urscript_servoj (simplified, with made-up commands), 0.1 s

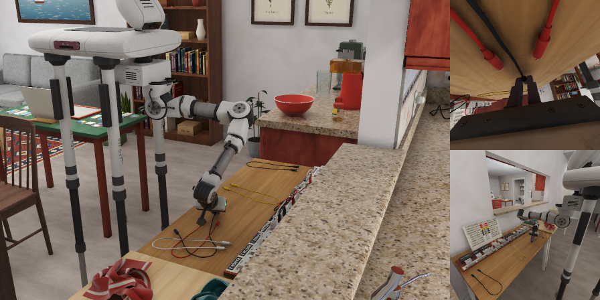R joints -10 91 125 105 -97 -100 -19, 555 -107 745, -19 70 -68, -97 -26 0, 11. Torso joints 637. Base. Camera 1321 -1523 1564, -43 84 -33, 89 45 -1
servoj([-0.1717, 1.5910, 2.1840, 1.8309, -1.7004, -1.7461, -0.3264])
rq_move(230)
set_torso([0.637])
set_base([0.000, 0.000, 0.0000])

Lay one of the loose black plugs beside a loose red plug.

servoj([-0.1625, 1.5783, 2.1970, 1.8245, -1.6758, -1.7407, -0.3117])
rq_move(255)
set_base([0.000, 0.000, 0.0002])
